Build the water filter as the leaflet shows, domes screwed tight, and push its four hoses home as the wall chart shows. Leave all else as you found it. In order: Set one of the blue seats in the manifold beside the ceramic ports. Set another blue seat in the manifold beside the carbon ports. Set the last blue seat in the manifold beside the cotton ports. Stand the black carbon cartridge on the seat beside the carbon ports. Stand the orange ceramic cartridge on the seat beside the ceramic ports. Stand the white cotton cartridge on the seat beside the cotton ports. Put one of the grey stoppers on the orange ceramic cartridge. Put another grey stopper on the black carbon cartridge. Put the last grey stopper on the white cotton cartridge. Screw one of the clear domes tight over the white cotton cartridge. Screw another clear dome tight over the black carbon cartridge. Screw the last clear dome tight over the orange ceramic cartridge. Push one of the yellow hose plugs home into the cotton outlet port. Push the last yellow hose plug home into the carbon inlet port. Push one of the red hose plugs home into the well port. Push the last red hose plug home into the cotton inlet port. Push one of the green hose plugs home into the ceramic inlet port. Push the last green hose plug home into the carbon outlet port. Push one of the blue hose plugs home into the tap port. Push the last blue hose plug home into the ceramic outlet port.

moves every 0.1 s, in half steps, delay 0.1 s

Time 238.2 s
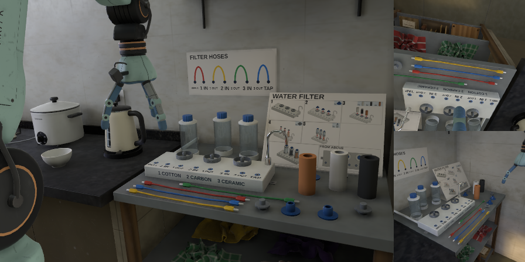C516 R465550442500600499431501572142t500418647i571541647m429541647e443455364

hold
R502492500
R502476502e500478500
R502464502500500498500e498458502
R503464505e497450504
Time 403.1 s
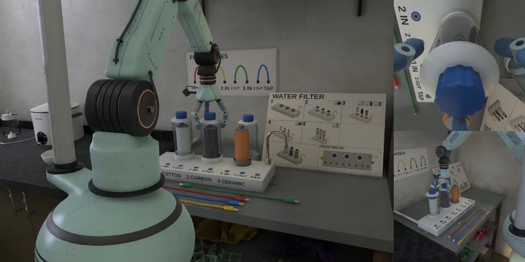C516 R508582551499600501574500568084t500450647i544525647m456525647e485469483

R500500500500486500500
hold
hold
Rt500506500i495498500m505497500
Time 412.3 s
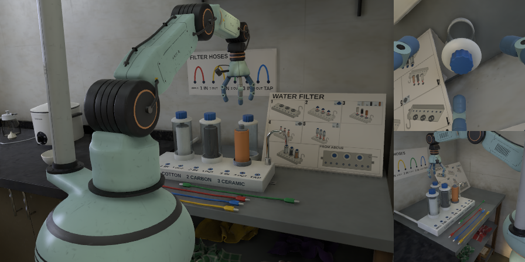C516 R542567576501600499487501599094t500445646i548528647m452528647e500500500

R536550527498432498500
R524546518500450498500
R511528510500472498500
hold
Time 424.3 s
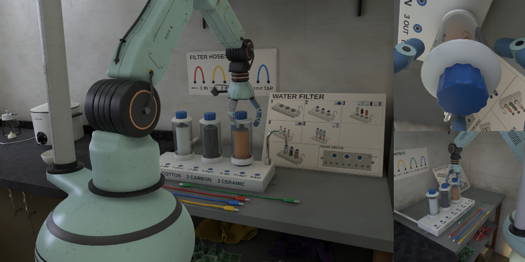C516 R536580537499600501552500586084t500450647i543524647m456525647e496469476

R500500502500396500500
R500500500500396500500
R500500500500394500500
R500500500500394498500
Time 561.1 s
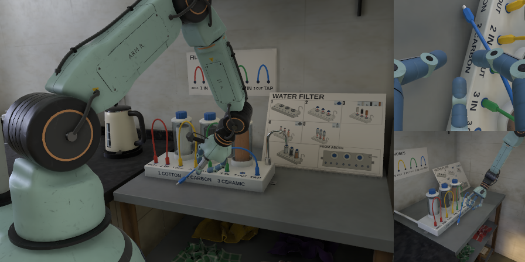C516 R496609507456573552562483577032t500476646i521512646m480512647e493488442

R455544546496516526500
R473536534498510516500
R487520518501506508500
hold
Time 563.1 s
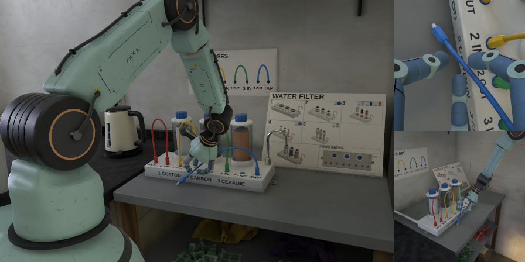C516 R494612518469580551588504547023t500479645i517510645m484509645e487489448

R509514477
R497506463
R492502456
R492498460
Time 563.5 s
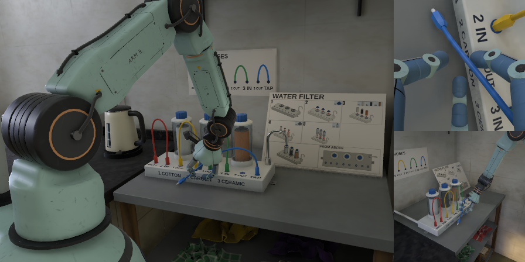C516 R496615513469581551588504547027t500478646i519511646m481511647e489489446

R491492478
R488488500
R487482520
R488480529
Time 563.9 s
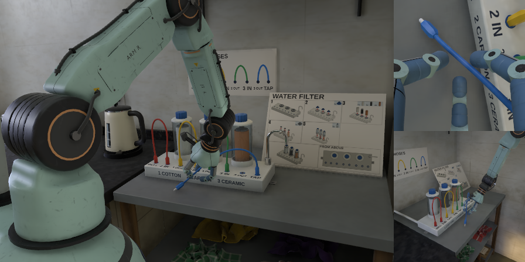C516 R494613510470581551588504547027t500478646i519511646m481511647e487486445

R493486519
hold
hold
R500502500498502502500
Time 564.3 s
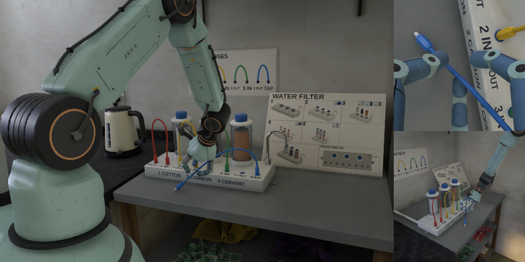C516 R492611513470581550588504547027t500478646i519511646m481511647e486485446

R494506499487504504500
R488510500475506508500
R484512500468508512500
R482514499464508513500
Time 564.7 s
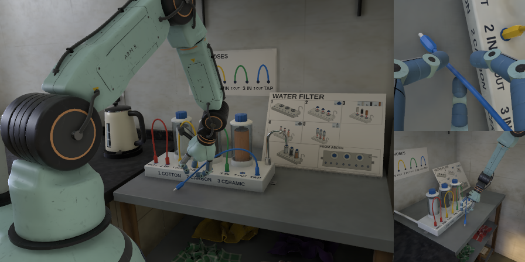C516 R491612512467585541589514543027t500478646i519511646m481511647e484486448

R482516501459510516500
R480520501457512516500
R476528499464510513500
R474532500475506508500
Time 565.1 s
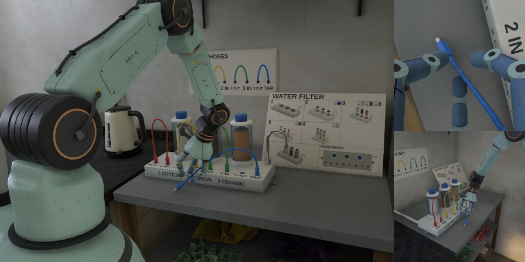C516 R486616512460590517589534529027t500478646i519511646m481511647e483494454

R473532502487502504500
R480528501496502501500
R488516500
hold
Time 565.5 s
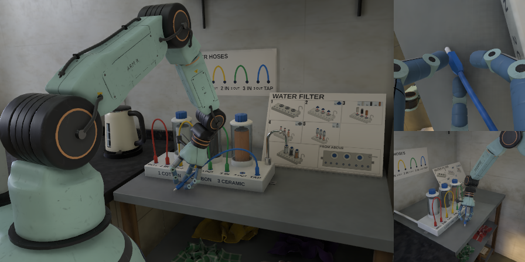C516 R481623511458590510589539524027t500478646i519511646m481511647e482498458

hold
R500500500
Rt500504500i496498500m504497500
hold
Rt500504500i496498500m504497500
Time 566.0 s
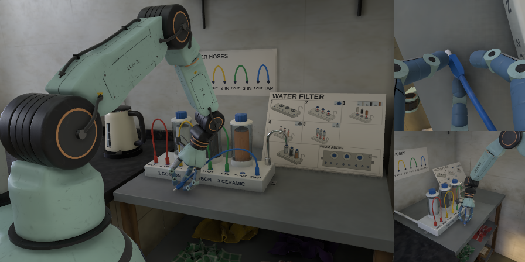C516 R481623512458590510589539523024t500480646i517510646m483510647e482498458

Rt500504500i496497500m505497500
Rt500504500i496498500m505497500
Rt500504500i496497500m505497500
Rt500499500i496498500m501499499
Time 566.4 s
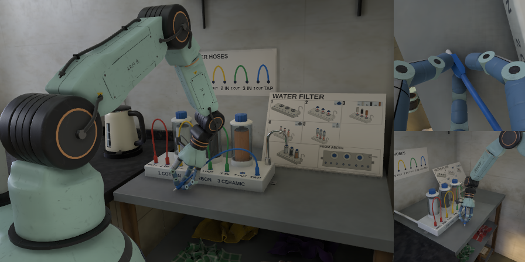C516 R481623512458590510589539524014t500485647i513508647m488507647e482498458

Rt500499500i496497500m500500499
Rt500509496i490494494m512493493
Rt500518491i481489487m523487486
R500498500t500519490i481489486m523487485
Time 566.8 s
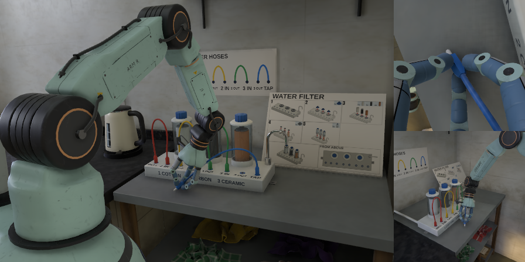C516 R481623512458590510589539524010t500486646i510505646m489506646e482498458

R502482500t500516492i482490488m521488487
R507468497501498496500i482491488m520488487
R526466486503496490500
R550470475504494484500
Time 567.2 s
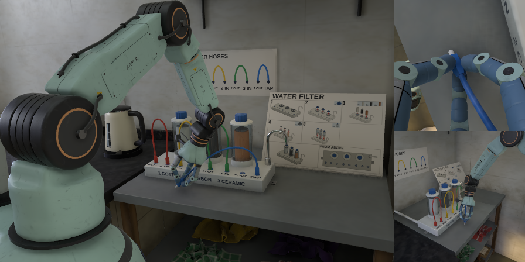C516 R482618511459591511590537525008t500487646i510505646m490506646e481493455

R571470472506490475500
R581470471507488467500
R582468477507486463500t500518489i479490485m522486484
R585468482508484461500t500520488i477488483m524485482
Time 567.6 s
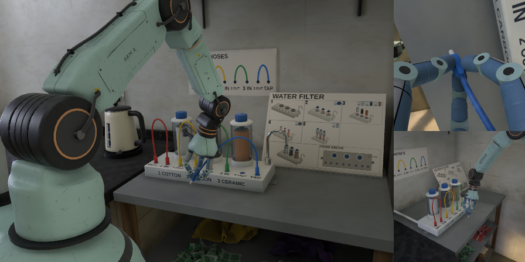C516 R498612505477596513593518533008t500487646i510505646m490506646e482485448

R589470486506484458500t500522486i475487480m527483479
R590472493504484456500t500522487
R588474505504484458500i475487481
R585478514504486460500
